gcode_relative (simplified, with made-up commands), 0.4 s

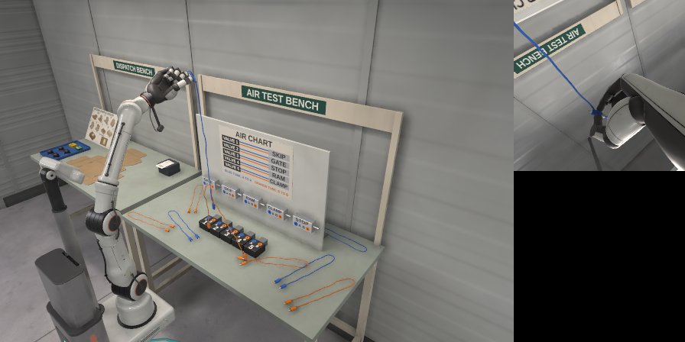R 505 -22 1748, 62 -63 47, 72 70 0, 0, tips 26 51 155, 27 79 157, 9 65 89, -14 62 79, -31 60 72. Base. Camera -444 -1140 2063, 68 57 -46, 63 -77 -2

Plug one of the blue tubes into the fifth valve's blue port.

G91 G1 X-0.7 Y2.9 Z0.5 A-0.4 B-0.1 C-0.1 S0.0
